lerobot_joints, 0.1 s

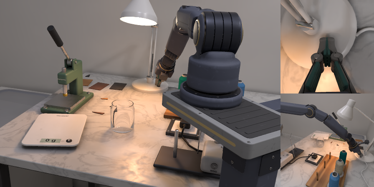R joints 28 88 3 40 31 13 -24, 768 -294 41, 64 -15 -75, -46 -86 -21, 0. Camera -382 456 504, 81 -47 -36, -49 -87 3
{"j1.pos": 28.0, "j2.pos": 87.9, "j3.pos": 3.3, "j4.pos": 40.4, "j5.pos": 30.6, "j6.pos": 13.5, "j7.pos": -23.9, "grip.pos": 0}

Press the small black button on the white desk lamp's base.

{"j1.pos": 28.2, "j2.pos": 86.1, "j3.pos": 4.4, "j4.pos": 43.8, "j5.pos": 30.6, "j6.pos": 11.9, "j7.pos": -24.7, "grip.pos": 0}
